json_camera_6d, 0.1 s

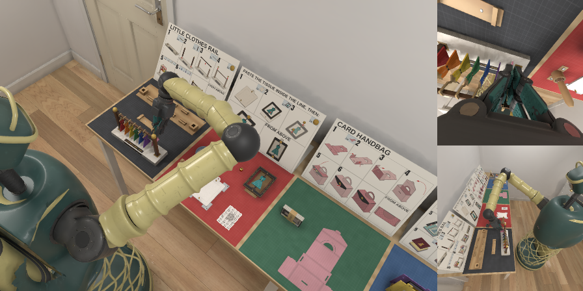R -256 -62 1478, -29 79 54, 80 51 -32, 2. Base. Camera 1310, 4 -57 -82
{"arm": {"position": [-0.256, -0.062, 1.478], "rotation": [0.528, -0.344, 0.777, 0.799, 0.511, -0.317], "gripper": 0.002}, "base": [0.000, 0.000, 0.000]}

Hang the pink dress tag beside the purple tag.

{"arm": {"position": [-0.258, -0.060, 1.477], "rotation": [0.528, -0.343, 0.777, 0.799, 0.511, -0.317], "gripper": 0.000}, "base": [0.000, 0.000, 0.000]}
